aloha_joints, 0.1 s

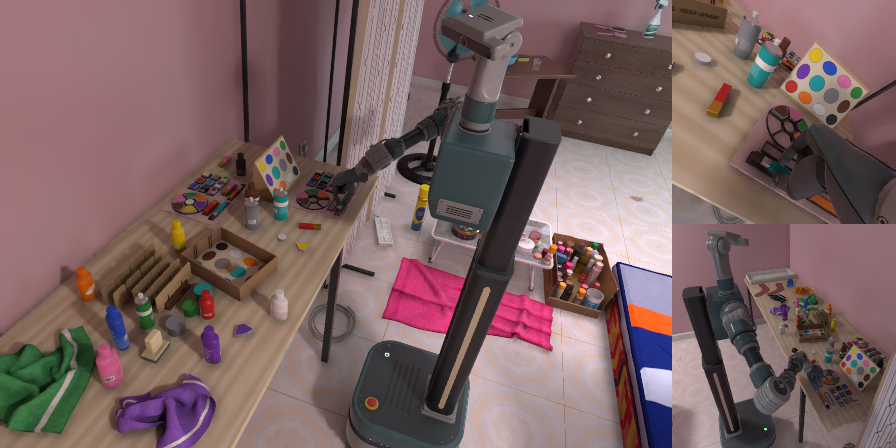R joints 18 73 -55 126 19 -55 70, 408 -241 32, -1 1 -100, 100 -2 -1, 1, tips 15 34 125, 16 57 126, 7 45 65, -10 42 58, -22 41 52. Torso joints 700. Base. Camera 63 1080 988, 21 -76 -61, -94 -32 9
[0.315, 1.266, -0.958, 2.202, 0.325, -0.958, 1.217, 0.02, 0.015, 0.034, 0.125, 0.016, 0.057, 0.126, 0.007, 0.045, 0.065, -0.010, 0.042, 0.058, -0.022, 0.041, 0.052, 0.700, 0.000, 0.000, 0.000]

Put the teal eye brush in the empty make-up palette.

[0.310, 1.260, -0.961, 2.194, 0.315, -0.953, 1.220, 0.00, 0.016, 0.043, 0.122, 0.017, 0.049, 0.124, 0.007, 0.045, 0.065, -0.011, 0.043, 0.057, -0.021, 0.041, 0.052, 0.700, 0.000, 0.000, 0.000]
